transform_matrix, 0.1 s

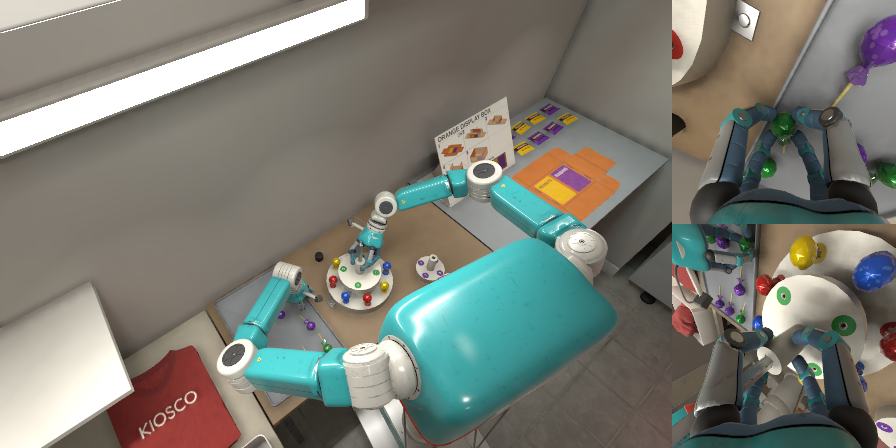R 421 74 133, -26 53 -81, -40 -82 -41, 34, tips 0 -25 124, 21 0 123, 0 22 123, -25 0 124. L 452 287 25, 10 -13 -99, -98 15 -12, 28, tips 0 21 123, 21 0 124, 0 -21 124, -21 0 123. Base. Camera -134 410 1163, 56 -26 -79, -45 -89 -3
right matrix: 0.879 -0.401 -0.258 0.421 -0.216 -0.818 0.533 0.074 -0.425 -0.413 -0.806 0.133; gripper: 0.034; thumb: 0.000 -0.025 0.124; index: 0.021 0.000 0.123; middle: 0.000 0.022 0.123; ring: -0.025 0.000 0.124
left matrix: -0.162 -0.981 0.104 0.452 -0.980 0.147 -0.134 0.287 0.116 -0.123 -0.986 0.025; gripper: 0.028; thumb: 0.000 0.021 0.123; index: 0.021 0.000 0.124; middle: 0.000 -0.021 0.124; ring: -0.021 0.000 0.123
base: 0.000 0.000 0.000

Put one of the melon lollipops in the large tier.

right matrix: 0.883 -0.392 -0.260 0.421 -0.210 -0.823 0.528 0.073 -0.420 -0.411 -0.809 0.135; gripper: 0.042; thumb: 0.000 -0.031 0.124; index: 0.028 0.000 0.123; middle: 0.000 0.028 0.123; ring: -0.031 0.000 0.124
left matrix: -0.161 -0.981 0.104 0.452 -0.980 0.147 -0.132 0.288 0.115 -0.123 -0.986 0.025; gripper: 0.011; thumb: 0.000 0.018 0.123; index: 0.016 0.000 0.123; middle: 0.000 -0.017 0.124; ring: -0.017 0.000 0.123
